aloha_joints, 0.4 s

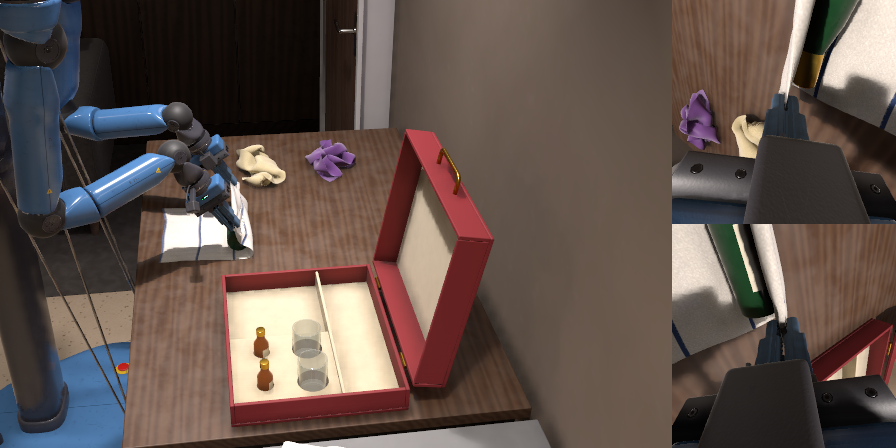R joints -33 -14 116 -18 -74 -56, 428 -71 88, 55 0 -83, 83 -1 55, 8. L joints -19 -18 120 -11 -70 -71, 429 137 88, 55 0 -84, -84 1 -55, 2. Torso joints 740. Base. Camera 432 -1816 1172, 12 84 -53, 99 -13 1
[-0.331, -0.317, 2.089, -0.189, -1.225, -1.238, 0.02, -0.573, -0.242, 2.028, -0.320, -1.294, -0.972, 0.08, 0.740, 0.000, 0.000, 0.000]

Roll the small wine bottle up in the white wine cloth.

[-0.385, -0.422, 2.076, -0.276, -1.021, -1.128, 0.00, -0.661, -0.333, 2.011, -0.451, -1.137, -0.818, 0.07, 0.740, 0.000, 0.000, 0.000]
